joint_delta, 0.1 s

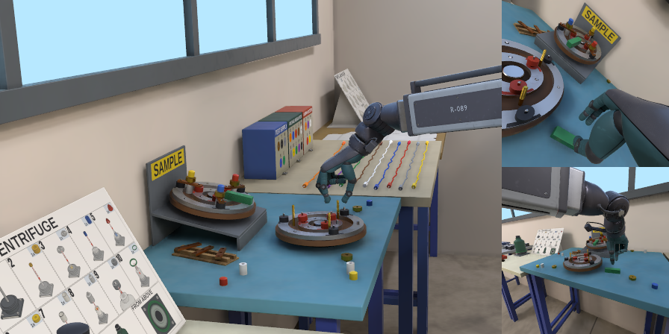R joints 41 79 12 30 -54 -55, 524 -302 908, 1 0 -100, 100 2 1, 28, tips 15 26 122, 24 69 123, 6 69 123, -8 32 78, -18 32 70. Torso joints 700. Base. Camera 244 1431 1369, 27 -94 -21, -96 -27 -4

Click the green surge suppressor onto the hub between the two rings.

R511495502522471437501t500500500i499501500m500500500r500500500l500500500 B500500500
